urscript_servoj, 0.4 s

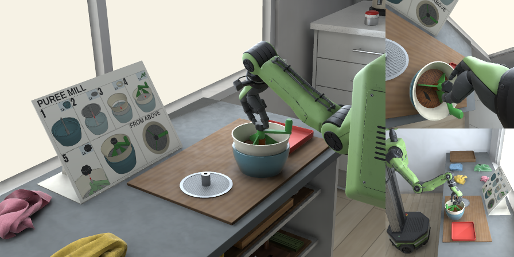R joints 40 25 81 -100 7, 587 -413 153, -29 -17 -94, 88 -45 -19, 27, tips 15 18 124, 15 76 125, 6 44 73, -10 40 65. Torso joints 689. Base. Camera -189 808 764, 59 -70 -40, -78 -62 -5
servoj([0.7002, 0.4403, 1.4052, -1.7405, 0.1297])
rq_move(183)
set_thumb([0.015, 0.018, 0.124])
set_index([0.015, 0.076, 0.125])
set_middle([0.006, 0.044, 0.073])
set_ring([-0.010, 0.040, 0.065])
set_torso([0.689])
set_base([0.000, 0.000, 0.0000])

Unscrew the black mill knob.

servoj([0.7327, 0.4662, 1.3460, -1.8635, 0.9149])
set_thumb([0.015, 0.017, 0.124])
set_middle([0.006, 0.044, 0.074])
set_ring([-0.010, 0.041, 0.066])
